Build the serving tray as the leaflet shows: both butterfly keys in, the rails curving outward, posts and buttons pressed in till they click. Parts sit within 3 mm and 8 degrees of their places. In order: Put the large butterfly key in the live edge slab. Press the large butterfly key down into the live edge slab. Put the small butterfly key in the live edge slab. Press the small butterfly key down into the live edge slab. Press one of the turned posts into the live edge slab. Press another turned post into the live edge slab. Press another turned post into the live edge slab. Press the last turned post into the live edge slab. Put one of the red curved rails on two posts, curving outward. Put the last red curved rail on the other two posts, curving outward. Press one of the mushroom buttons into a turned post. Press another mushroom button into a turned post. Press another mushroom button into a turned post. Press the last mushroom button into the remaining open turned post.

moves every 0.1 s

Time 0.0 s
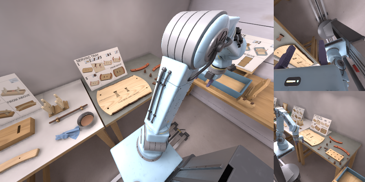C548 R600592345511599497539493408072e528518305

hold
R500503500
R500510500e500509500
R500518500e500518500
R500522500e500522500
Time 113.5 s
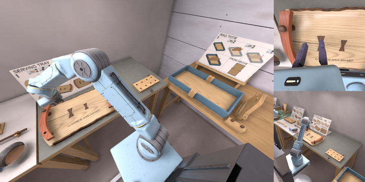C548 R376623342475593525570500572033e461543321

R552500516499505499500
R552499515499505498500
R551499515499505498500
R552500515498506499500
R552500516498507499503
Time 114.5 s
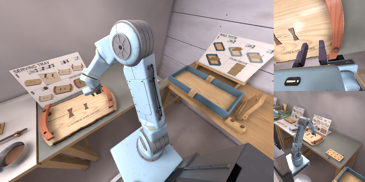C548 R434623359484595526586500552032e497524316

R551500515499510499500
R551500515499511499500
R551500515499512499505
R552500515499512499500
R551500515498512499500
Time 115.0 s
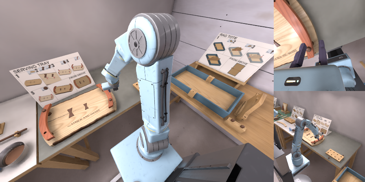C548 R462623367491596527595500532037e508520310

R552499515498513499500
R552499515499513499500
R552500515499514500500
R551500516499514500500
R552500516499514499503
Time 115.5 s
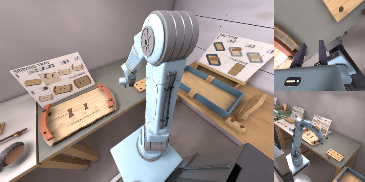C548 R491623376498597526600500507037e516519307

R552500515499514499503
R551500514499514500503
R551502515499514500496
R551505515499513500500
R550510515499512500500
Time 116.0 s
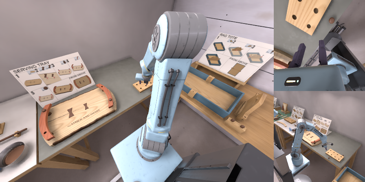C548 R520625384504597523598500481040e522520311

R547516513499511500507
R540526511499509500500
R529532508499507499500e518513530
R515530505500504499500e515512525
R505522502
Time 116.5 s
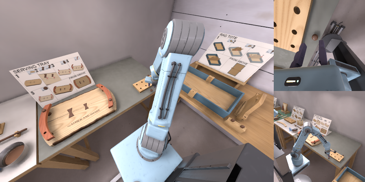C548 R536639388508597521595500468037e531526325

R500512500
hold
hold
hold
R499506500500500501496
R498513501500500501494
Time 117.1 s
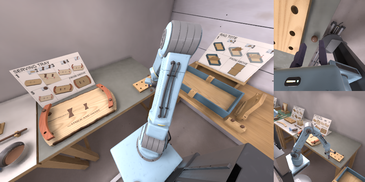C548 R536642389507597521595500468037e532527329

R497516502
R497515501500500500497
R497511501
R497507501
hold
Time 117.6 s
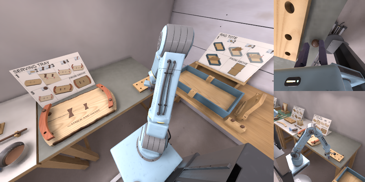C548 R534649389507597521595500468028e531530335

hold
hold
R500500500500500500472
hold
hold
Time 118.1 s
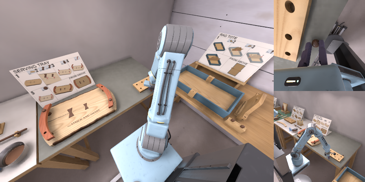C548 R534649389507597521595500468021e531530335

hold
hold
hold
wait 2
R499489500
R498476500
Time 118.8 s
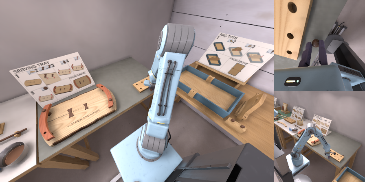C548 R534647389507597521595500468020e531530333

R490463499500498500500
R480458499500495500500
R467461498500493500500
R457470497500491500500
R449481497499489500500
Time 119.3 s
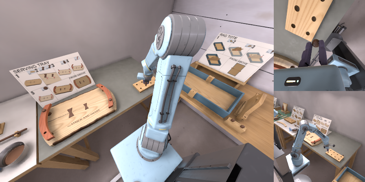C548 R517626388505597523598500480020e526522318

R446488496499488500500
R445495496500488500500
R446498496500488500500
R444500496500488500500
R445501496500488500500
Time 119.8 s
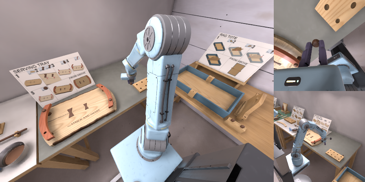C548 R487624386500597522600499503020e518522319

R445500496500489501500
R446500496500490501500
R446500496500490500500
R444501496500490500500
R445501496500491500500
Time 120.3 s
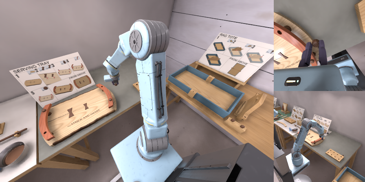C548 R456624383495598522597500522020e508526326

R445502495500491500500
R447503496500492500500
R452505496500494501500
R463508497500495501500
R479510498501497500500
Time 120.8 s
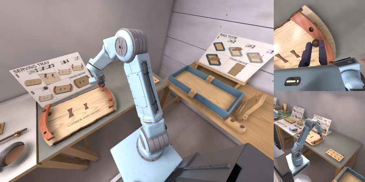C548 R432627381493598521594500534020e495533334

R491506500
R497502500
hold
hold
R498501506
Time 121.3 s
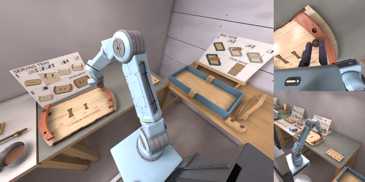C548 R430628381492597521594500534020e492534335

R496501512
R495503514
R495504513
R496505509500500501500
R498505505
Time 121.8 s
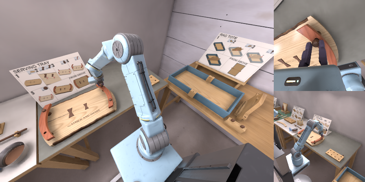C548 R428630388492597521594500534020e491538340

R500504502
R500505501
R500506500
R500506499
R500507499
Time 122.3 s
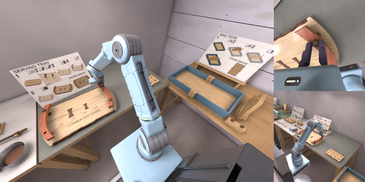C548 R428633388492597521594501534020e490539341

R500508499
hold
hold
R500504500
R501501500499500499515
R501500500499500499508
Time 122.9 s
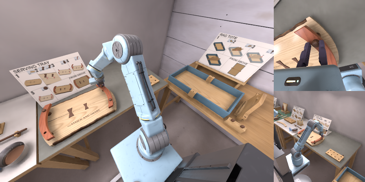C548 R428633388492597521594500534029e490539341

hold
hold
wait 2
R501498500
R502494501
R504488502500504500500
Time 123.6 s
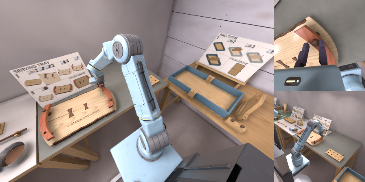C548 R429632388492598521594500534029e491538341

R507484504500510500500
R513486507500520500500
R519490510500529500500
R521493510500533499500
R522495510499534499500
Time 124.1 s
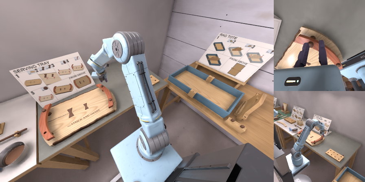C548 R437625392501598522600500493029e491535337

R521497510499533500500
R521498510499533500504
R521498510498534500500
R520499510498533501500
R520500510498533502500
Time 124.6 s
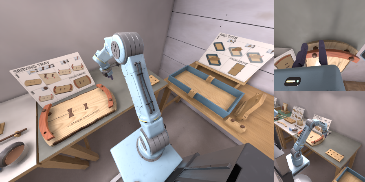C548 R447624397511598515579500439033e491536337

R520499510498533502500
R521500510498533502500
R520500510499534503500
R519500509499533503503
R519500509499533503500
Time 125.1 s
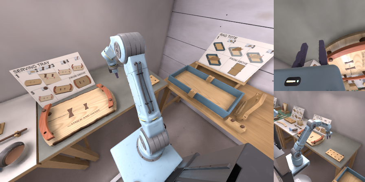C548 R458624403512599504527501404033e493537340

R519500510500533504496
R520500511500533504500
R519500511501533503500
R518500511501533502500
R519500510501533502500
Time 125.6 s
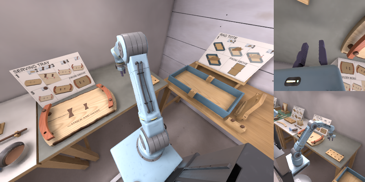C548 R469624408505600499463500407031e496538342

R520500511502533502500
R520500511502533502500
R519500511501533501505
R520501511501533500500
R520501511501533500500
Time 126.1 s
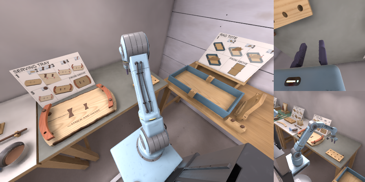C548 R481624415500600500412500453036e497538343

R520500511500533500497
R520500511500533500500
R520500511499534499500
R520500511498534500500
R520500511497534500500
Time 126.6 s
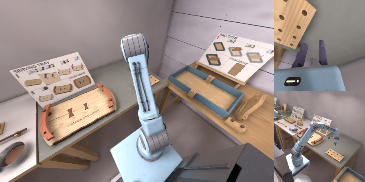C548 R492624421499600498401499516033e497541347

R520500510497533500500
R520500510497533501504
R520500511496533502500
R519500511496533503500
R519501511497533504500
